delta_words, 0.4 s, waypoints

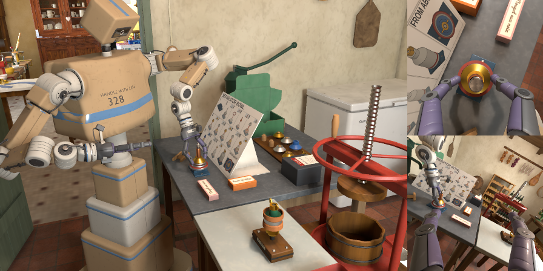R -222 430 1047, 89 9 45, 44 -41 -80, 126, tips 0 -74 146, 0 74 147. L -43 615 1335, 29 91 -31, -73 -1 -69, 56, tips 0 38 146, 0 -35 147. Base. Camera 1492, -1 36 93, 100 3 0

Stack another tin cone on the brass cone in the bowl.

R right 0 tipaway 0i500500500 L up 4 away 1 open 9t500505500i500494500 B500500500
